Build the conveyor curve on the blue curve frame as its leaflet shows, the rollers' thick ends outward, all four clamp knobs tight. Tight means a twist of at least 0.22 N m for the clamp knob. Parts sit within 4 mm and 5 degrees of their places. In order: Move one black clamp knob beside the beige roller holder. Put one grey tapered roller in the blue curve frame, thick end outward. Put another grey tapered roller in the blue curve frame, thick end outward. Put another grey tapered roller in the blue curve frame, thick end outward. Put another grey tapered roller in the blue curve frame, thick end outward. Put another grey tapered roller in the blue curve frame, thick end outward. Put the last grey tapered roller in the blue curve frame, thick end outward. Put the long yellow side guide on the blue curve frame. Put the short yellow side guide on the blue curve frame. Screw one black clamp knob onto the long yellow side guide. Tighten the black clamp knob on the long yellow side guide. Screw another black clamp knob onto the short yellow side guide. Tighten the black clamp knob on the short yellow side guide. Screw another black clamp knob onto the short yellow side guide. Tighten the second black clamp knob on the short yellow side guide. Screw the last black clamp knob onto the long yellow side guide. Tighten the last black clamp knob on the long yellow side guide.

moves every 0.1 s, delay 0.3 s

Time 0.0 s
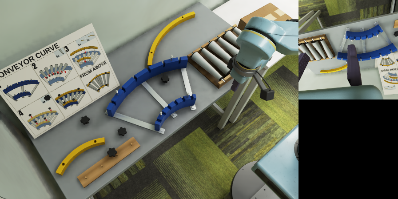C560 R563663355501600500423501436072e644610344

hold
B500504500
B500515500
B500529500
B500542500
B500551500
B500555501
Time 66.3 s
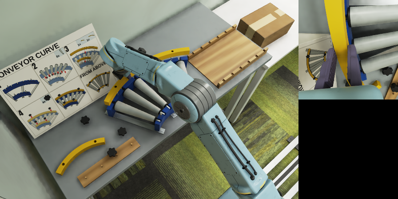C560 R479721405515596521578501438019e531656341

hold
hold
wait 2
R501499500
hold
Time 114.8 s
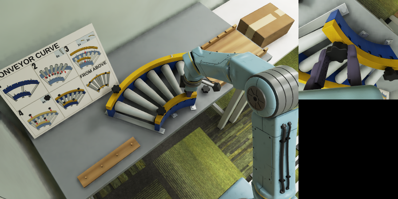C560 R539723387501600499494499400031e569624328

R497501507500552501500
R499501505500533500500
hold
hold
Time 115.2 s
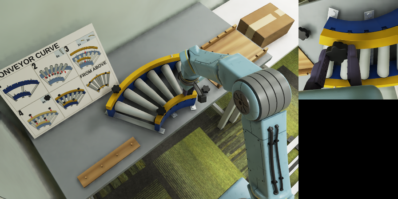C560 R536723388501600499417500444031e561626327

hold
R500501501500501500517
hold
hold
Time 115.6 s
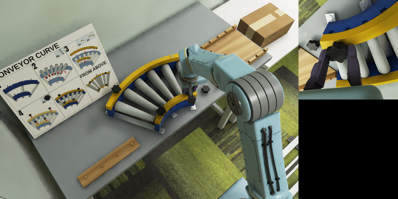C560 R535723389501600499405500470031e559626326

R501500500
hold
hold
R501500505
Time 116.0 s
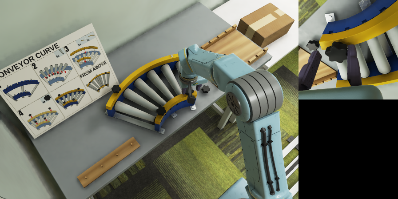C560 R535723389501600499404500471049e559626327

R500502515
R505502521
R517502519
R524501508
R526501497
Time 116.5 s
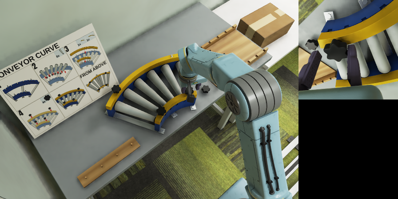C560 R534724392500600499404500471049e558628328

R520500487
R513500479
R503500477
R493500477
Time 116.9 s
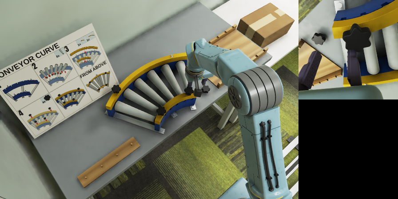C560 R543724397501600499404500471049e562628331

R483500482
R475500491
R475500502
R481500514
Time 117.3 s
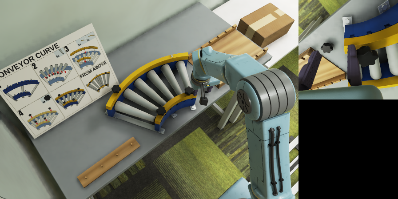C560 R546724387501600499404500471049e564624325

R488500523
R496500526
R505500523
R517500518
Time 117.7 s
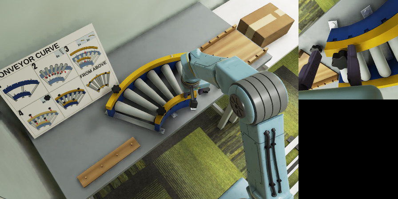C560 R537724385501600499404501471049e559625325

R524500508
R526500497
R520500487
R514500478
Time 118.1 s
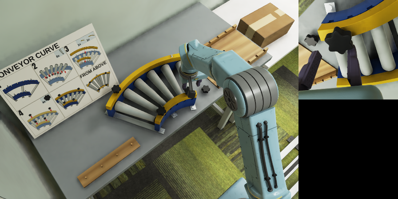C560 R537724396501600499404500471049e559629331

R503500476
R492500478
R483500482
R475500490
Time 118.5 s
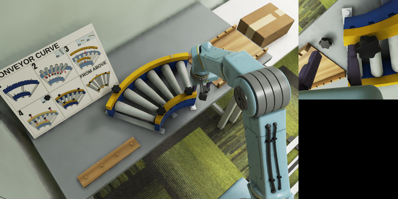C560 R546724392500600499404500471049e564626328

R475500502
R480500514
R488500523
R496500527
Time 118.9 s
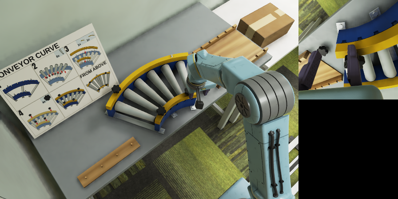C560 R540724384501600499404501471049e562624324

R506501523
R517501518
R524500508
R526500497
